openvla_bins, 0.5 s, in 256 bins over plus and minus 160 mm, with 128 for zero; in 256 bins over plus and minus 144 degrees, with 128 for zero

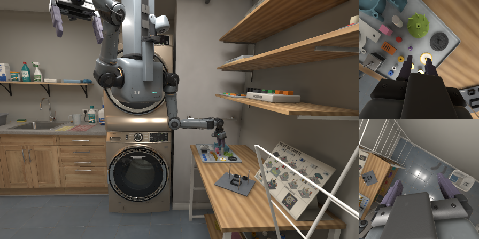R -281 -243 526, 27 95 -13, -72 11 -68, 94. L 359 217 1579, 20 93 32, 51 18 -84, 36. Base. Camera 1515, 3 -98 -19

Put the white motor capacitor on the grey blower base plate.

128 128 128 128 128 128 255 156 127 216 131 103 121 98 128 128 128
